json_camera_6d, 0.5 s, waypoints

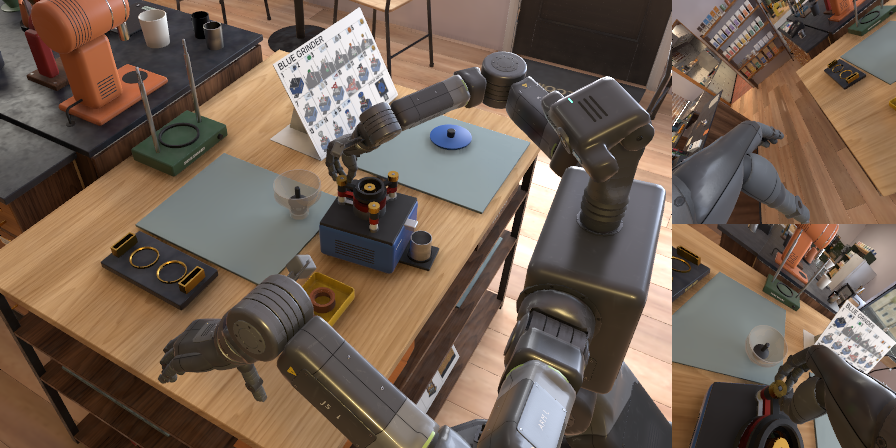R 17 -108 1531, 2 74 68, -65 -51 57, 9, tips 6 36 122, 25 63 125, 5 57 123, -10 41 57, -22 41 51. L -152 202 866, 2 74 68, 90 29 -34, 96, tips 15 12 123, 21 -106 124, 4 -106 125, -13 -107 122, -28 -104 102. Base. Camera 1142, -2 -73 -68
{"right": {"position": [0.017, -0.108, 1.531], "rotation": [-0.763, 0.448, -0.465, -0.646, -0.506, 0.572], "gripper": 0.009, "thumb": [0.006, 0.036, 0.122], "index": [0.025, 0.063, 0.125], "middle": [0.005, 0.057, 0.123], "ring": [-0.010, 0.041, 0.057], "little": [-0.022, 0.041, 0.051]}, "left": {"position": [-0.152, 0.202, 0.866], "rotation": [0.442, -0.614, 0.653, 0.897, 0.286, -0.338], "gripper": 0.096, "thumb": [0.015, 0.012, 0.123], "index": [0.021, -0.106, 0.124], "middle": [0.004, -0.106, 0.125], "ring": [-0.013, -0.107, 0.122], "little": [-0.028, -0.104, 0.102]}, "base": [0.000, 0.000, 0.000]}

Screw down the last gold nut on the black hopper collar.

{"right": {"position": [0.016, -0.106, 1.527], "rotation": [-0.908, -0.269, 0.322, 0.419, -0.625, 0.659], "gripper": 0.000, "thumb": [0.023, 0.048, 0.119], "index": [0.022, 0.052, 0.122], "middle": [0.006, 0.056, 0.123], "ring": [-0.010, 0.042, 0.056], "little": [-0.021, 0.041, 0.051]}, "left": {"position": [-0.151, 0.204, 0.865], "rotation": [0.442, -0.616, 0.652, 0.897, 0.286, -0.338], "gripper": 0.096, "thumb": [0.015, 0.012, 0.123], "index": [0.021, -0.106, 0.124], "middle": [0.004, -0.106, 0.125], "ring": [-0.013, -0.107, 0.122], "little": [-0.028, -0.104, 0.102]}, "base": [0.000, 0.000, 0.001]}
